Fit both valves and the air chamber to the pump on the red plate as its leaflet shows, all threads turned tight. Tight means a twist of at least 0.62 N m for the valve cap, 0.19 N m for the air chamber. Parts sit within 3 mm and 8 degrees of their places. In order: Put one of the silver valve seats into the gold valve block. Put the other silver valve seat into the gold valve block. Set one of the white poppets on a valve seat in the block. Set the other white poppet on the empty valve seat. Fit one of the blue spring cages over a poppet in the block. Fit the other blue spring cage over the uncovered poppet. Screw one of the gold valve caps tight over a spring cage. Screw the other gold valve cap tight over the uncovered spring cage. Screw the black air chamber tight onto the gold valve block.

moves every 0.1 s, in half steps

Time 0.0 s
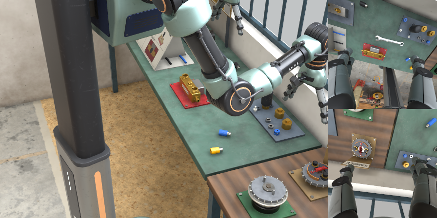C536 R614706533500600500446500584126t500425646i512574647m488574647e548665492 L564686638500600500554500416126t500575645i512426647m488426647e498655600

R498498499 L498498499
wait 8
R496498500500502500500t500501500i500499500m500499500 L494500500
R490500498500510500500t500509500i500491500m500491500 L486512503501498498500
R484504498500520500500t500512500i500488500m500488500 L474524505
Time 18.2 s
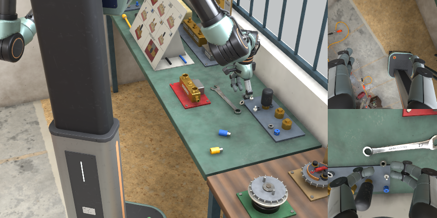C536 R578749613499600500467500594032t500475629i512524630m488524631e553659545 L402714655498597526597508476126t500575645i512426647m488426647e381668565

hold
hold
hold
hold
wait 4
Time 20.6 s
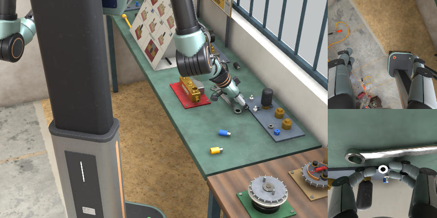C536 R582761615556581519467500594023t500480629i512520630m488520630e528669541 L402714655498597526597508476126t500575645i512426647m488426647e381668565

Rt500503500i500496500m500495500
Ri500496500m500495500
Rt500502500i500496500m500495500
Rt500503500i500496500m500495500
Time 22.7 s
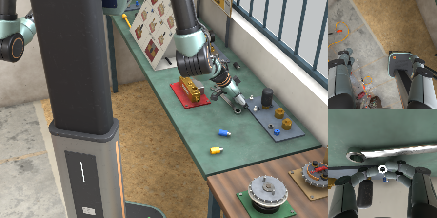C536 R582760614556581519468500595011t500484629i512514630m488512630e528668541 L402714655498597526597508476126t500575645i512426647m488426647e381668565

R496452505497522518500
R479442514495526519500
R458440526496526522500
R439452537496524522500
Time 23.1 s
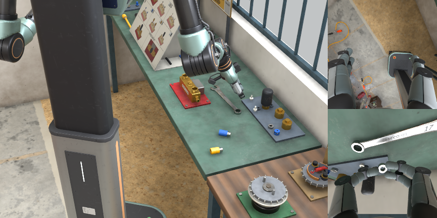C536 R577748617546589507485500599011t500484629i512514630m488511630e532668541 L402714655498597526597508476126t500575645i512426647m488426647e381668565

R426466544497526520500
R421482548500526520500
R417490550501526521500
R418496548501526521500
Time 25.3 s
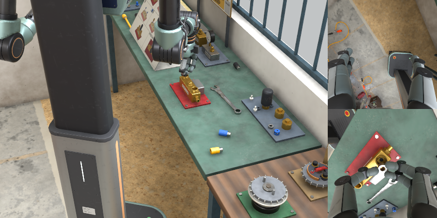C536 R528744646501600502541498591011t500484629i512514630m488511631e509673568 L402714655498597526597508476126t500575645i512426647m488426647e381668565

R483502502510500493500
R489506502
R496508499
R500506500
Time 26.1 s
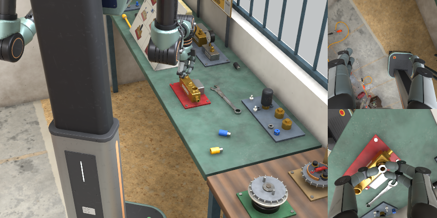C536 R526747646504600506541492591011t500484629i512514630m488511631e506673566 L402714655498597526597508476126t500575645i512426647m488426647e381668565

R500502497
R498502499
R500502500
R498502499i500498499
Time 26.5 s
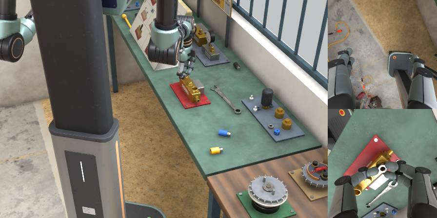C536 R526747646504600506541492591011t500484629i512514630m488511631e506673567 L402714655498597526597508476126t500575645i512426647m488426647e381668565

Rt500501500i500499500
R500500497t500499500i500501500m500501500
Rt500497500i500502500m500502500
Rt500496500i500504500m500504500
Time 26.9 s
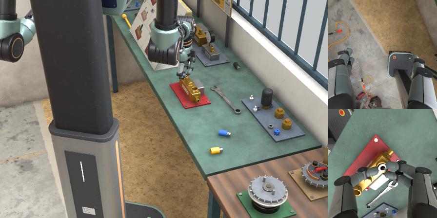C536 R526748646504600507541492591013t500483629i512515630m488512631e506673567 L402714655498597526597508476126t500575645i512426647m488426647e381668565

Rt500495500i500505500m500505500
Rt500492501i500506500m500509500
Rt500492501
Rt500497501
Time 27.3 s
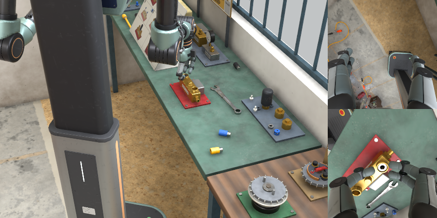C536 R526748646504600506541492591026t500476630i512520630m488519631e506673567 L402714655498597526597508476126t500575645i512426647m488426647e381668565

Rt500501500
hold
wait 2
R500482500i500501500
R504468495
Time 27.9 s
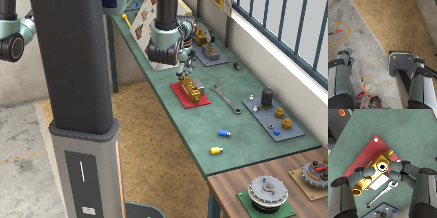C536 R526746647504600507541492591027t500477629i512521630m488522631e506673566 L402714655498597526597508476126t500575645i512426647m488426647e381668565

R520468477
R543478457499502502500
R564486438499504502500
R576492427497504500500
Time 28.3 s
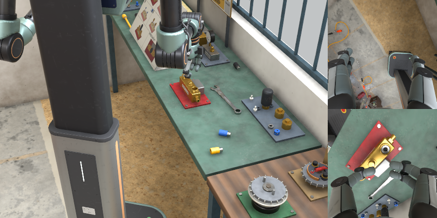C536 R534741638504600506543493590027t500477629i512522630m488522631e514673558 L402714655498597526597508476126t500575645i512426647m488426647e381668565

R581496423
R581498423499502502500
R580500421498504503500
R578498424
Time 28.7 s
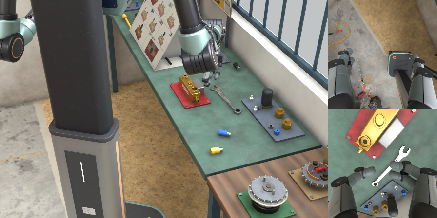C536 R552741622503600504545495589027t500477629i512522630m488522631e535667543 L402714655498597526597508476126t500575645i512426647m488426647e381668565

R582498422499502502500
R581498423499502502500
R579500422497504500500
R579500422
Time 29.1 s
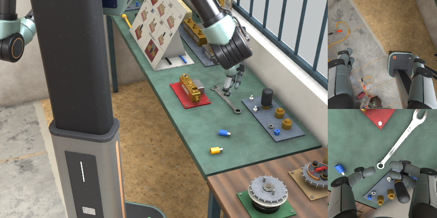C536 R570741605502600503547496588027t500477629i512522630m488522631e555652531 L402714655498597526597508476126t500575645i512426647m488426647e381668565

R581498423499502502500
R580498425499502502500
R579498422499504502500
R578502424
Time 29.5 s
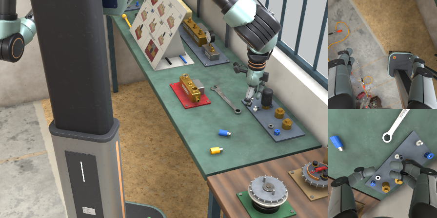C536 R585741591501600502548498588027t500477629i512522630m488522631e569634527 L402714655498597526597508476126t500575645i512426647m488426647e381668565

R570512430497502500500
R558522444497502500500
R539530462
R520534477499502502500
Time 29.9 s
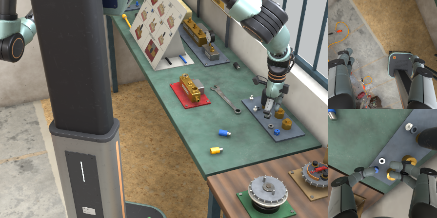C536 R601746577500600501550499587027t500477629i512522630m488522631e571632527 L402714655498597526597508476126t500575645i512426647m488426647e381668565

R504524491
hold
hold
hold
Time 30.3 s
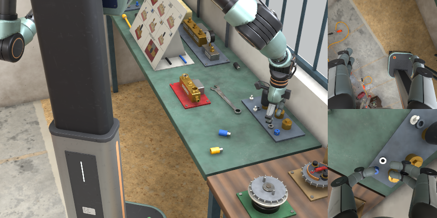C536 R602749575499600500550500586027t500477629i512522630m488522631e569636528 L402714655498597526597508476126t500575645i512426647m488426647e381668565

hold
hold
R497498500
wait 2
R494510501
R494526501
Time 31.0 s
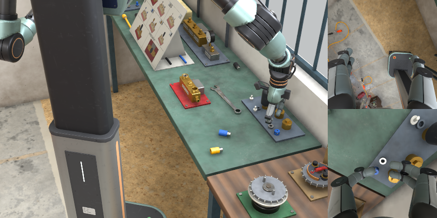C536 R602750576500600500550500586027t500477629i512522630m488522631e568637528 L402714655498597526597508476126t500575645i512426647m488426647e381668565

R497540500
R497546500
R497536500
R497518500
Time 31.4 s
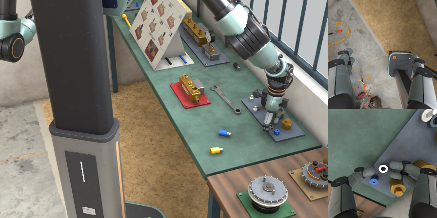C536 R601759576499600500550500586027t500477629i512522630m488522631e562647533 L402714655498597526597508476126t500575645i512426647m488426647e381668565

R497506500
hold
R498498499
Rt500504500i500496500m500496500
Rt500505500i500495500m500495500
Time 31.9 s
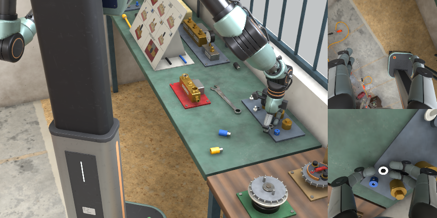C536 R601760576500600500550500586026t500478629i512522630m488521631e562648533 L402714655498597526597508476126t500575645i512426647m488426647e381668565

Rm500495500
Rt500503500i500495500m500495500
Rt500502500i500495500m500495500
Rt500503500i500495500m500495500
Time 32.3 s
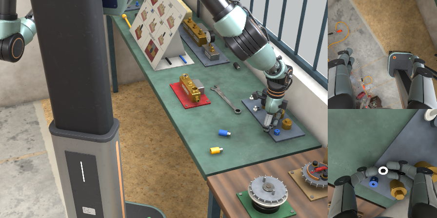C536 R601760576500600500550500586017t500482630i512516630m488516631e562648533 L402714655498597526597508476126t500575645i512426647m488426647e381668565

Rt500503500i500495500m500495500
Rt500499500i500495500m500500499
Rt500500499i500499500m500499499
Rt500502498i500500499m500498498
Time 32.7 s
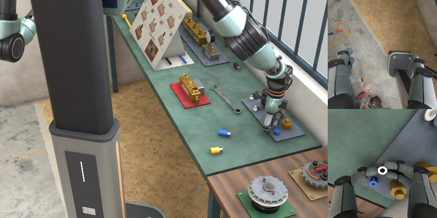C536 R601760576500600500550500586013t500483630i512512631m488513631e562648533 L402714655498597526597508476126t500575645i512426647m488426647e381668565

Rm500498499
Ri500499499m500497499
hold
hold
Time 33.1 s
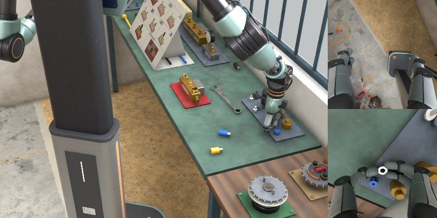C536 R601760576500600500550500586012t500483629i512512630m488513631e562648533 L402714655498597526597508476126t500575645i512426647m488426647e381668565

R498490499
R498482499
R497466500500490497500
R491450506500480497500
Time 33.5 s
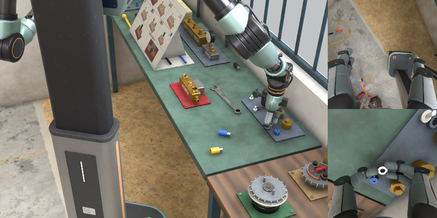C536 R601757576500600500548500588012t500483629i512512630m488513631e564644531 L402714655498597526597508476126t500575645i512426647m488426647e381668565

R474442518500476500500
R453442532500476503500
R434454548499476502500
R421470558500476500500
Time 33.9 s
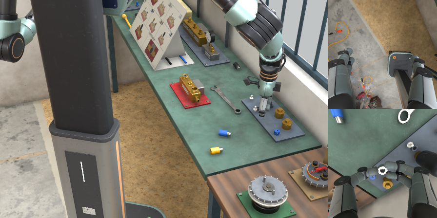C536 R592745582500600500531500595012t500483629i512512630m488513631e569635527 L402714655498597526597508476126t500575645i512426647m488426647e381668565

R414486563500476500500
R413494562500476500500
R412498563500476500500
R414498563500476500500
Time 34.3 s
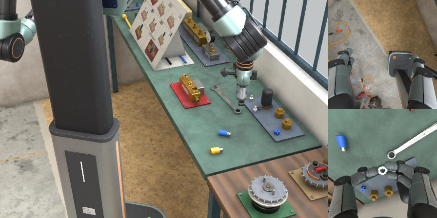C536 R576744594501600500515500599012t500483629i512512630m488513631e558647528 L402714655498597526597508476126t500575645i512426647m488426647e381668565

R414498563500476500500
R414498563500476500500
R414498563500476500500
R417498560500476500500
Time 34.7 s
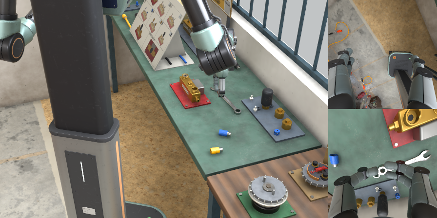C536 R555744610501600500495500600012t500483629i512512630m488513631e540662535 L402714655498597526597508476126t500575645i512426647m488426647e381668565

R419498557500474500500
R430500550500476500500
R445500539500478500500
R461498528500482500500
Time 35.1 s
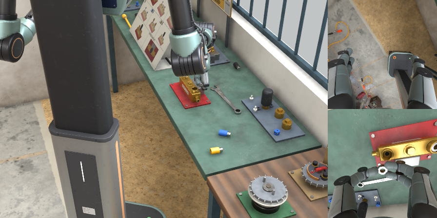C536 R540744621501600500476500597012t500483629i512512630m488513631e523670545 L402714655498597526597508476126t500575645i512426647m488426647e381668565

R479498514
R492500504
hold
hold
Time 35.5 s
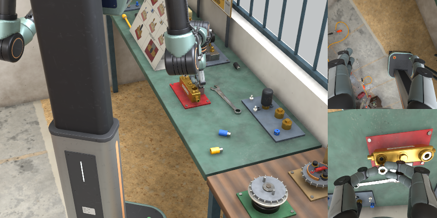C536 R537744623501600500473500596012t500483629i512512630m488513631e519671547 L402714655498597526597508476126t500575645i512426647m488426647e381668565

hold
R498498499500498500500
hold
hold
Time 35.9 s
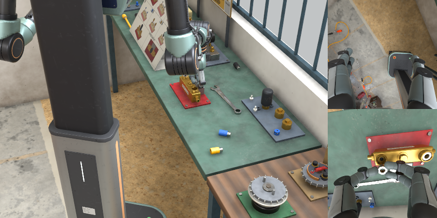C536 R537744623501600500472500596012t500483629i512512630m488513631e519671547 L402714655498597526597508476126t500575645i512426647m488426647e381668565

hold
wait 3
R491504496
R483508492
R486508492
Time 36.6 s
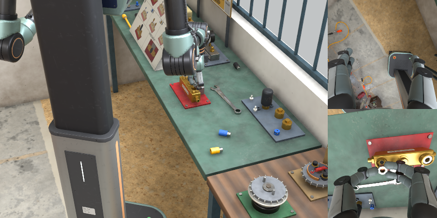C536 R535745622500600500472500596012t500483629i512512630m488513631e517671546 L402714655498597526597508476126t500575645i512426647m488426647e381668565

R492508494502500501500
R495508496
R497508498
R500504500
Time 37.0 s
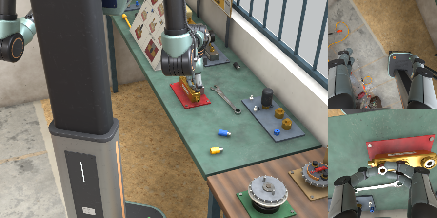C536 R534747622500600500472500596012t500483629i512512630m488513631e516671546 L402714655498597526597508476126t500575645i512426647m488426647e381668565

R503502500
R503502500
R501502498
R500502497
